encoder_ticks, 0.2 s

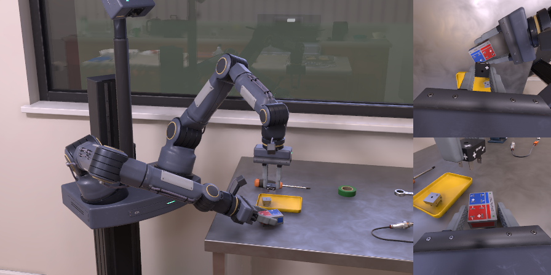R joints 6 73 42 88 49 2 56, 552 186 21, 30 86 -42, 94 -33 0, 62. L joints -7 35 1 75 -21 73 -38, 548 202 127, 0 0 -100, -79 -61 0, 28. Torso joints 483. Camera 1600 -824 744, -77 57 -30, 59 80 -1
2119,2884,2529,3044,2607,2067,2689,62,1973,2450,2058,2901,1805,2881,1611,28,483

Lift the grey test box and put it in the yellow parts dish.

2124,2871,2522,3054,2608,2080,2691,22,1937,2443,2022,2909,1827,2881,1793,0,483
